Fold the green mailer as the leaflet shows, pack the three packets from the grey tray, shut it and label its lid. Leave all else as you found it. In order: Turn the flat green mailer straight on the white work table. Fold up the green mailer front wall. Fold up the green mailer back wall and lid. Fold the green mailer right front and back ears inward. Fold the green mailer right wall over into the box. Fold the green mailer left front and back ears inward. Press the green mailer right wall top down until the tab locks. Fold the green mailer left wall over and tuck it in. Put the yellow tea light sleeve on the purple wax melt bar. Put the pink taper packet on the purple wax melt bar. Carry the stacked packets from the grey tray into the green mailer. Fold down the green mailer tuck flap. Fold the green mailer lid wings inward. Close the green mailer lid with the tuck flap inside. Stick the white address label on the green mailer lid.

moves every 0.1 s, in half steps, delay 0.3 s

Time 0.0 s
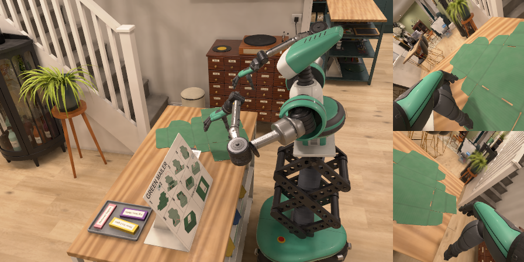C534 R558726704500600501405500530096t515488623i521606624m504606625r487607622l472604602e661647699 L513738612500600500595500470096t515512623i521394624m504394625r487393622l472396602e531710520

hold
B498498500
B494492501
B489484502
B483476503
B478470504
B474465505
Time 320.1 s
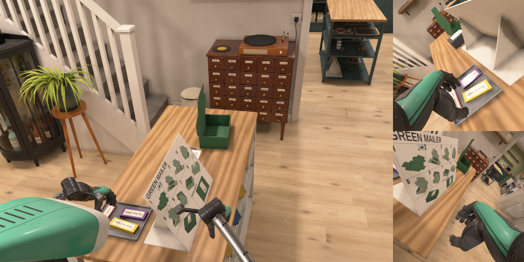C534 R500723434500600500519500598041t515519624i521575626m504574625r487576622l473577610e532691334 L398739476506600497460500408055t515488624i521418625m504418625r488417621l473416609e315729423

L505564509
L500526503
hold
hold
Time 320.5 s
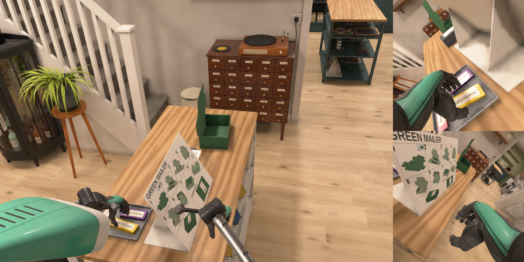C534 R500723434500600500519500598041t515519624i521575626m504574625r487576622l473577610e532691334 L406757479508600496459499409055t515488624i521418625m504418625r488417621l473416609e321735421

hold
L500516500500502500500t500497500i500501500r500501500l500501500
L501534501t500493500i500504500m500502500
L501538501500502500500t500499500i500501500m500501500
L501528501t500502500
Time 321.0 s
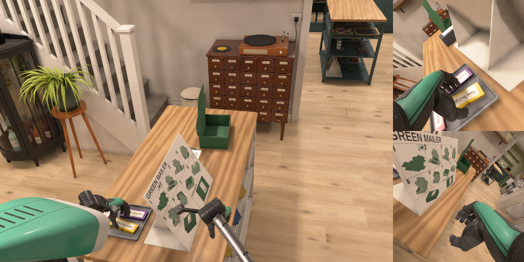C534 R500723434500600500519500598041t515519624i521575626m504574625r487576622l473577610e532690334 L406758479508600496459500409055t515488624i521418625m504418625r488417621l473416609e321736420

L500522500
L499520499i500499500
L499512499
L500504500
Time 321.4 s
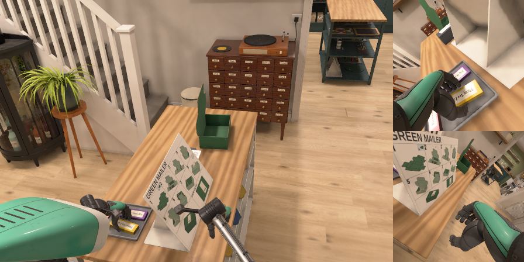C534 R500723434500600500519500598041t515519624i521575626m504574625r487576622l473577610e532691334 L407764480508600496458500409051t515485624i521420625m504419625r488418621l473417609e320738418

hold
Lt500497500i500503500m500503500r500503500l499502500
Lt500492500i500508500m500508500r500508500l499508500
L500498500t500496500i500505500m500505500r500506500l500506500
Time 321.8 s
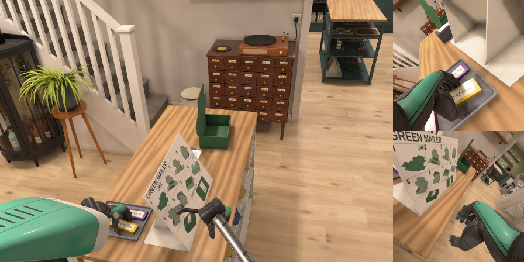C534 R500723434500600500519500598041t515519624i521575626m504574625r487576622l473577610e532690334 L407767480508600496458500409053t515487624i521419625m504419625r488418621l473417609e320738417

Lt500495500m500501500r500506500l500505500
Lt500491498i500504499m500502499r500505500l500504500
Lt500497500i500505500m500505500l500504500
Lt500502500i500499500r500499500l500503500
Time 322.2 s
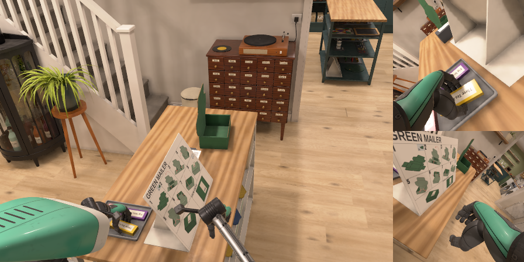C534 R500723434500600500519500598041t515519624i521575626m504574625r487576622l473577610e532690334 L407767480508600496458500409042t515482624i521425625m504425625r488425621l472423609e320739417

Lt500498500i501500500m500499500r499500500
Lt500491499i500502500r500501500
Lt501486497i500505499m500499499
Lt500488498i499506499m500502499
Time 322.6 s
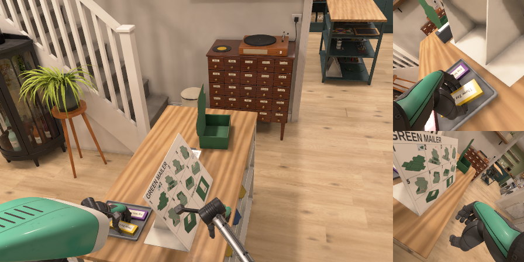C534 R500723434500600500519500598041t515519624i521575626m504574625r487576622l473577610e532690334 L407767480508600496458500409040t515482624i521426625m504427625r488427622l472428609e320738417

Li500507499m500504500l500501500
Li500508499r500503499
hold
hold
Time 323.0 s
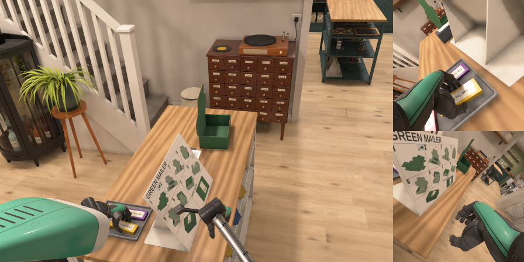C534 R500723434500600500519500598041t515519624i521575626m504574625r487576622l473577610e532691334 L407767480508600496458500409038t516478624i521425625m504425625r488426622l472428609e320739417

hold
L500496500
L500480500
L503464503
L508464514500496500500
L515474527500492500500
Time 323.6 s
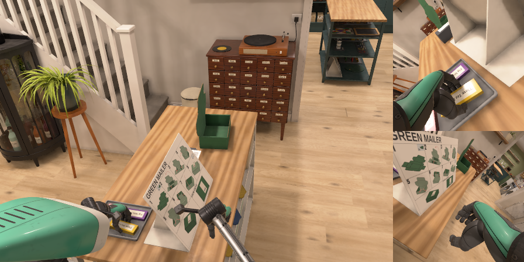C534 R500723434500600500519500598041t515519624i521575626m504574625r487576622l473577610e532691334 L407767480508600496458500409037t516479624i521426625m504427625r487427621l472429609e320738417

L518486537500488500500
L520494542500488500500
L520498542500486500500
L520498542501486501500
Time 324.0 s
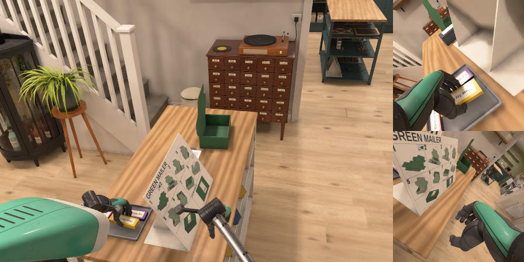C534 R500723434500600500519500598041t515519624i521575626m504574625r487576622l473577610e532690334 L408760483508600496461500408037t516479624i521426625m504427625r487427621l472429609e323738421

L520498542501486501500
L520498539500488500500
L512498524
L505498509
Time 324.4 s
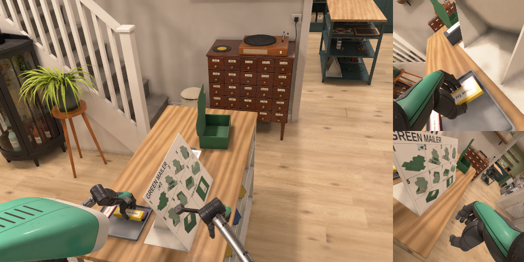C534 R500723434500600500519500598041t515519624i521575626m504574625r487576622l473577610e532691334 L413760492508600497470500405037t516479624i521426625m504427625r487427621l472429609e331737425

L500498500
hold
Li500506499r500501500
L500504500
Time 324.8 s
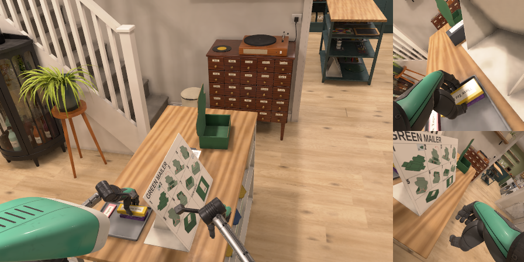C534 R500723434500600500519500598041t515519624i521575626m504574625r487576622l473577610e532691334 L415760496509600497474499403037t516479624i521426625m504427625r487427621l472429609e336737428

L500510500
L500516500
L500518500
L500514500t500494499i500503499m500501499r500501500
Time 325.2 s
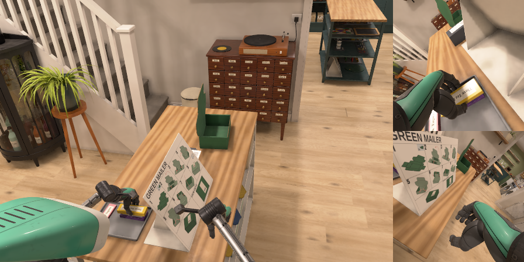C534 R500723434500600500519500598041t515519624i521575626m504574625r487576622l473577610e532691334 L415760496509600497474500403038t516479624i521426625m504426625r487427622l472429609e336737428

Lt501500500i500501500m500501500r500501500
Lt500501500i500499500m500499500r500499500l500499500
L499500499t500501500i500498500m500498500r500498500l500498500
Lt500502500i500497500m500497500r500497500l500497500
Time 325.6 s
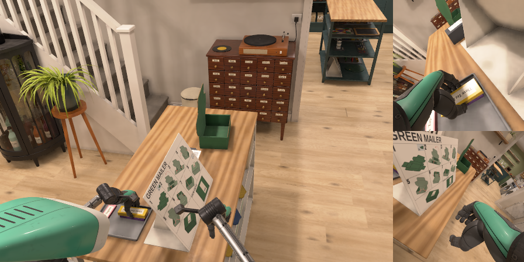C534 R500723434500600500519500598041t515519624i521575626m504574625r487576622l473577610e532691334 L415763497509600497474500403038t516479624i521426625m504426625r487427622l472429609e336738427

Lt500502500i500497500m500497500r500497500l500496500
Lt500505500i500496500m500496500r500495500l500492500
Lt499504500l500492500
Lr500497500
hold
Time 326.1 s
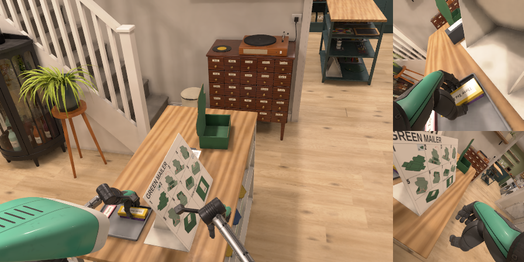C534 R500723434500600500519500598041t515519624i521575626m504574625r487576622l473577610e532690334 L415764496509600497474500403045t516482624i522422625m504423625r487424622l473425609e336738427

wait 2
L497486500500504500500i499501500
L493460501500510500500
L484452501500520500500
L477466499500532500500e466478507
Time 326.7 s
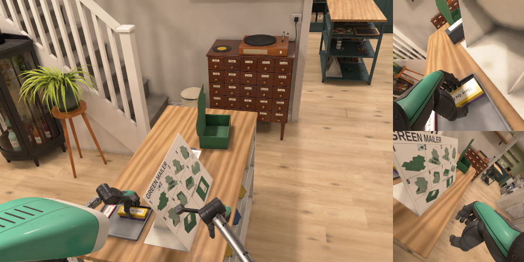C534 R500723434500600500519500598041t515519624i521575626m504574625r487576622l473577610e532690334 L415764496509600497474500403051t515486624i521420625m504420625r487420622l473418609e336738427

L472488499500540500500t500499500i500501500m500501500r500501500l500501500e459480500
L470494500501542499500
L472496499500540497500
L472498499499540499500
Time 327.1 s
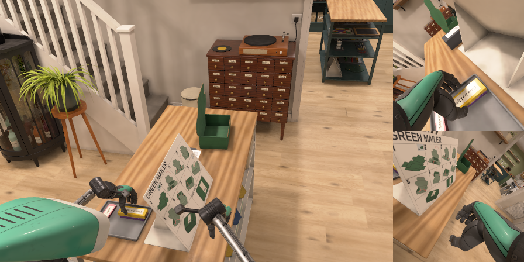C534 R500723434500600500519500598041t515519624i521575626m504574625r487576622l473577610e532691334 L411756496508600496458500409050t515486624i521421625m504420625r487420622l473418609e333735428

L473498500500542500500
L472498502500542500500
L472496499500542500500
L472496499500540500500
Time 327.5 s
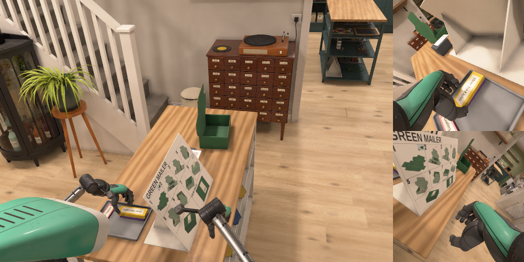C534 R500723434500600500519500598041t515519624i521575626m504574625r487576622l473577610e532690334 L406756496507600494434500425049t515485624i521422625m504421625r487421622l473419609e326732427

L472496499500540500500
L472498499500540500500
L472498499500542500500
L472498499500542500500
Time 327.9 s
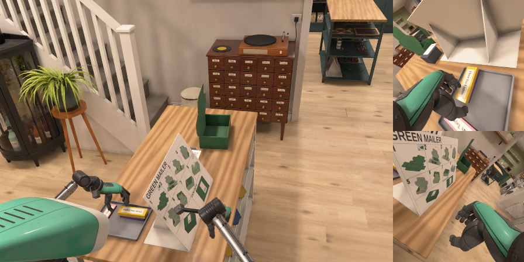C534 R500723434500600500519500598041t515519624i521575626m504574625r487576622l473577610e532690334 L400755496505600493415500447049t515485624i521422625m504421625r487421622l473419609e323729428

L472498499500542500500
L472498499500540500500
L472496499500540500500
L472498499500542500500
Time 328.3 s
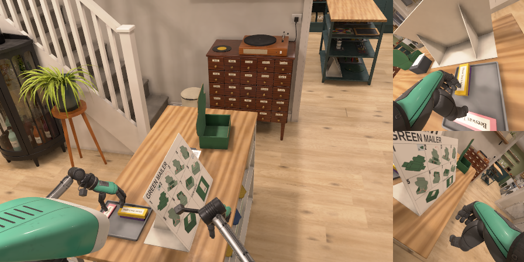C534 R500723434500600500519500598041t515519624i521575626m504574625r487576622l473577610e532690334 L394755496502600492404500474049t515485624i521422625m504421625r487421622l473419609e323727429

L472498499500542500500
L472498499499540501500
L475508499499538501500
L477524499500534500500
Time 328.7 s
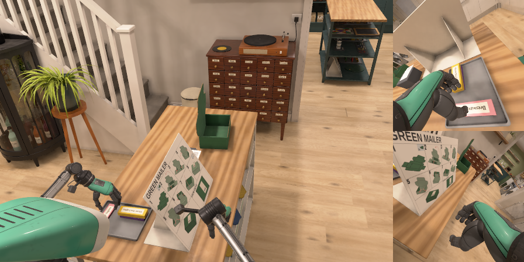C534 R500723434500600500519500598041t515519624i521575626m504574625r487576622l473577610e532690334 L388755496500600492400500502049t515485624i521422625m504421625r487421622l473419609e325724432

L485528498500524500500
L492516500500512500500
hold
hold
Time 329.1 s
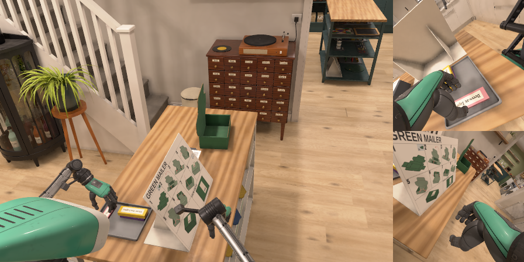C534 R500723434500600500519500598041t515519624i521575626m504574625r487576622l473577610e532690334 L383758496498600492404500527049t515485624i521422625m504421625r487421622l473419609e328722435

hold
L497518500500502500500
L496536501500506500500
L497538500
L500526500
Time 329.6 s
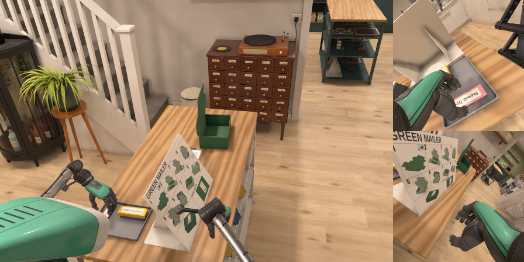C534 R500723434500600500519500598041t515519624i521575626m504574625r487576622l473577610e532690334 L383759496498600492405500530049t515485624i521422625m504421625r487421622l473419609e329722436

L500518500
L500516500
L500516500t500494500i500506500m500506500r500506500l500505500
Lt500489500i500511500m500511500r500511500l500510500
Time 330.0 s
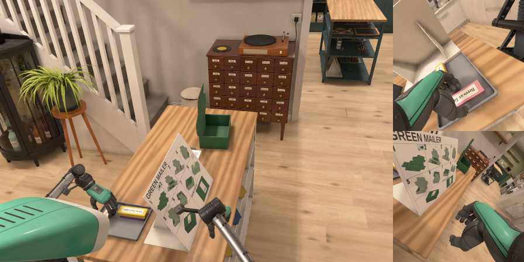C534 R500723434500600500519500598041t515519624i521575626m504574625r487576622l473577610e532690334 L382765496498600492406500533049t515485624i521422625m504421625r487421622l473419609e330723435

Lt500488500i500511500m500511500r500511500l500511500
L499516499t500488500i500505500m500505500r500505500l500504500
Lt500496500r500503500l500503500
Lt500491498i500503499m500502499
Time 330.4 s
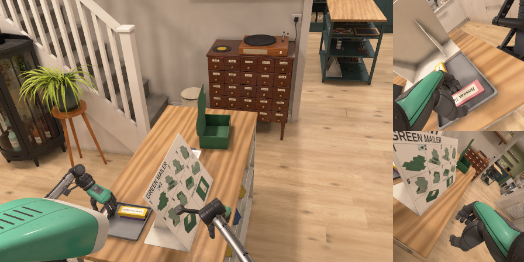C534 R500723433500600500519500598041t515519624i521575626m504574625r487576622l473577610e532690334 L382765496497600493405499533040t515484625i521430625m504429625r487429622l473426609e331723435

Lt500486497i500507498m500504499
L501516499t501485497
hold
Lt500494499i500501500r500506500l500507500
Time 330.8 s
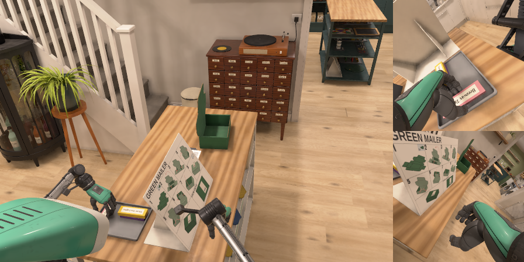C534 R500723434500600500519500598041t515519624i521575626m504574625r487576622l473577610e532690334 L382766496496600493406499533034t515483624i521435625m504433625r487433622l473431609e330723435

Lt500496500
Lt500494500
Lt500493499i500502500
Lt500492499m500501500r500502499
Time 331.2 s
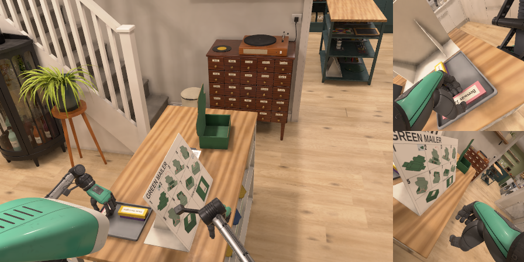C534 R500723434500600500519500598041t515519624i521575626m504574625r487576622l473577610e532690334 L382766496497600493406500533024t516475623i521438624m504435625r487437622l473435609e331723435

Lt500492499
hold
L501502499
L503484497
L513462496499496499500t500493499
L524442494500490500500t500496499i500501500r500501500
L531446493500480500500t499500500i500499501m500501500
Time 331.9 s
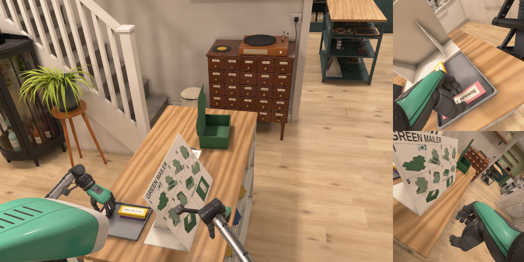C534 R500723434500600500519500598041t515519624i521575626m504574625r487576622l473577610e532690334 L382766496497600492406500533023t516475624i521439624m504436625r487439621l473438609e331723435

L531468495500468500500t500502500i500498500
L530488500499460499500t500503500i500498500m500500499
L527498502500458500500t500501501i500495501m500499500r500493500l500494500e478510485
L524500502500460500500m500498500
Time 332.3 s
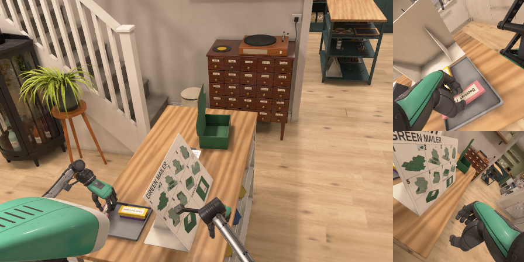C534 R500723434500600500519500598041t515519624i521575626m504574625r487576622l473577610e532690334 L386757495498600492404500526020t516472623i521439625m504435625r487440621l473438609e330722435

L523500501500460500500l500495500
L525498501500458500500
L525498501500458500500
L525500501500458500500
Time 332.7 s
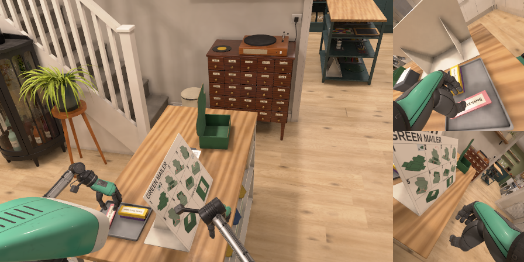C534 R500723434500600500519500598041t515519624i521575626m504574625r487576622l473577610e532691334 L392755495500600491400500499024t515473624i521434625m504434625r487435621l473433609e326724433

L523500501501460499500
L523500501500460500500
L525500501500458500500
L525500501500458500500
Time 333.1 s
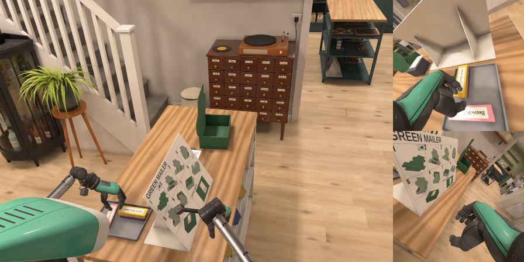C534 R500723434500600500519500598041t515519624i521575626m504574625r487576622l473577610e532690334 L396755495502600491404500473025t515473624i521434626m504434625r487433621l473431609e324727430

L525500501500458500500
L525500501500460500500
L525500501500460500500
L525498501500458500500
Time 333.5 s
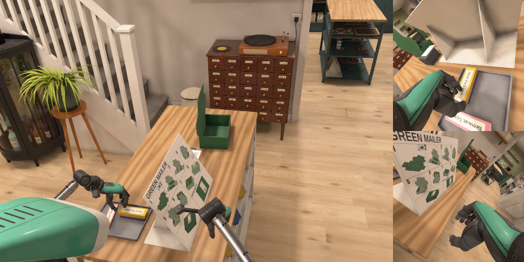C534 R500723434500600500519500598041t515519624i521575626m504574625r487576622l473577610e532690334 L402755496505600493417500444025t515473624i521434626m504434625r487433621l473431609e323729428

L524498499500458500500
L524500499500458500500
L525500501501458501500
L525504501501460501500
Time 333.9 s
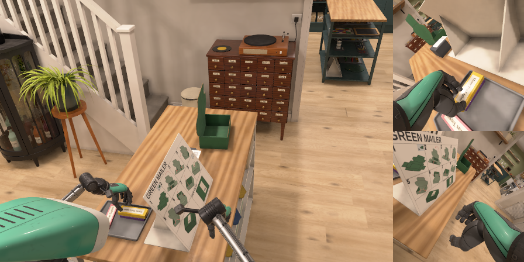C534 R500723434500600500519500598041t515519624i521575626m504574625r487576622l473577610e532690334 L407755496507600494437500422025t515473624i521434626m504434625r487433621l473431609e326731428

L524510499500462500500
L517510501500470500500
L508506500
hold
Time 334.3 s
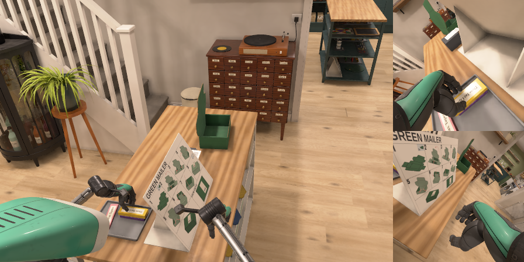C534 R500723434500600500519500598041t515519624i521575626m504574625r487576622l473577610e532691334 L412755496508600497462500408025t515473624i521434626m504434625r487433621l473431609e332733429

hold
L500500500500500500500
L497498500500502500500t500502500i500498500m500498500r500498500l500497500
L486494497500514500500t500508500i500492500m500492500r500492500l500492500
L473488495500528500500t500511500i500489500m500489500r500489500l500489500
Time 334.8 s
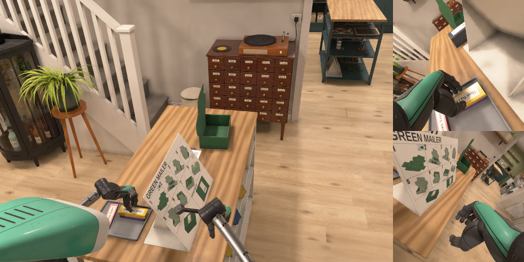C534 R500723434500600500519500598041t515519624i521575626m504574625r487576622l473577610e532691334 L415757497509600498475500403025t515473624i521434626m504434625r487433621l473431609e336735429

L468490495500536500500
L470494495500540500500
L473500498500540500500
L473500498499540499500
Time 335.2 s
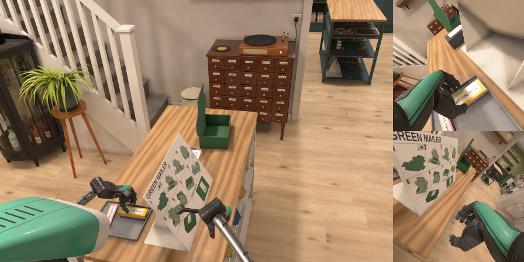C534 R500723434500600500519500598041t515519624i521575626m504574625r487576622l473577610e532690334 L411755496508600497463500407042t515482624i521424626m504424625r487424621l473422610e332734429

L473500498499540499500
L473498498500542500500
L472500499500542500500
L475498499500542500500
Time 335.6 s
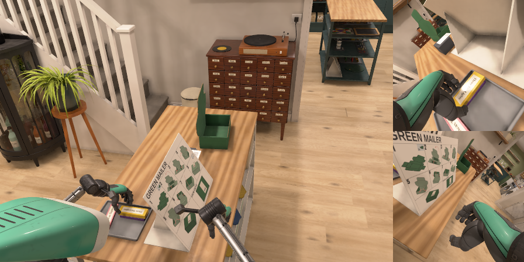C534 R500723434500600500519500598041t515519624i521575626m504574625r487576622l473577610e532690334 L406755495507600495438500421047t515484624i521422626m504422625r487422621l473420609e325731427

L473500498500540500500
L473498498500540500500
L473500498499540499500
L475500496499542499500
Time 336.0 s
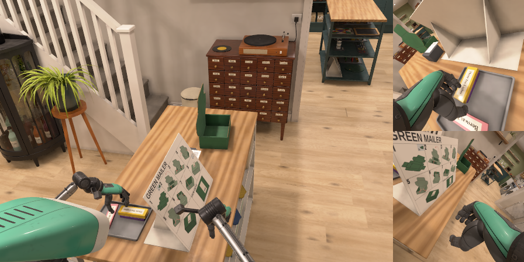C534 R500723434500600500519500598041t515519624i521575626m504574625r487576622l473577610e532690334 L400755495505600493418500443047t515484624i521422626m504422625r487422621l473420609e321729427

L475500496500542500500
L475500496500542500500
L473500498500540500500
L473502498500540500500
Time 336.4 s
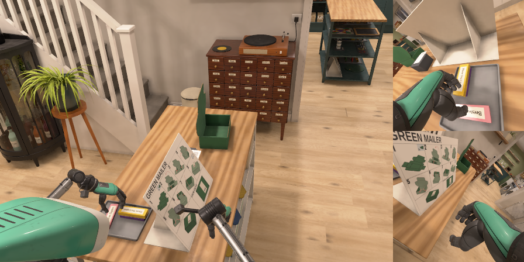C534 R500723434500600500519500598041t515519624i521575626m504574625r487576622l473577610e532690334 L395755494503600492405500468047t515484624i521422626m504422625r487422621l473420609e321727428

L476512498500538500500
L480520496500534500500
L487516498500520500500
hold
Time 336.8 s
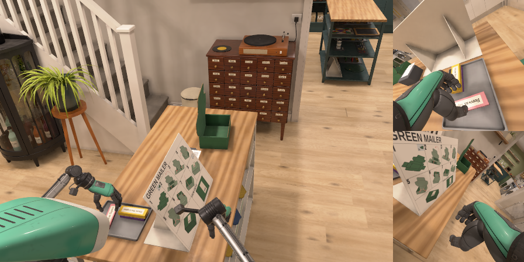C534 R500723434500600500519500598041t515519624i521575626m504574625r487576622l473577610e532690334 L390755494501600491400500493047t515484624i521422626m504422625r487422621l473420609e322725430

hold
hold
L494520505500508500500t500497500i500502500r500503500l500502500
L487538509500514500500t500492499i500504499m500501500
L488538508t500498500i500501500m501500500
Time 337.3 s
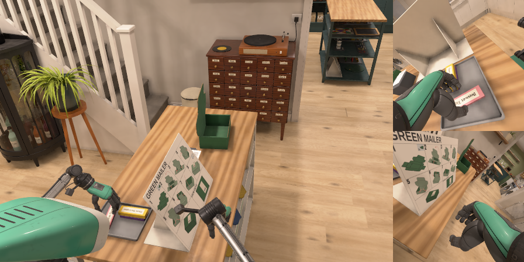C534 R500723434500600500519500598041t515519624i521575626m504574625r487576622l473577610e532690334 L387758493500600491400501508047t515484624i521422626m504422625r487422621l473420609e324725432

L496524504501504501500t500495500i500502500m500502500
L500520500t500503500i501500500
L501518499m500502501
L500520500i500499500
